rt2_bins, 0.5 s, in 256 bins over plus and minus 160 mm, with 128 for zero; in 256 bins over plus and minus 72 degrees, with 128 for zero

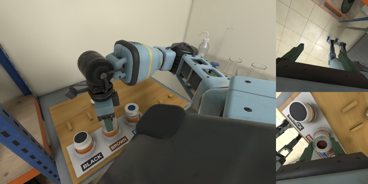R 381 -246 94, -1 0 -100, 78 -63 0, 54. L 261 345 294, 0 0 -100, 0 -100 0, 110. Base. Head -56 40. Camera 140 -71 457, 43 -64 -64, -83 -55 0

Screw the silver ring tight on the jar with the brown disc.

0 128 128 124 128 128 79 153 128 128 128 128 128 128 0 128 128 128 128 128
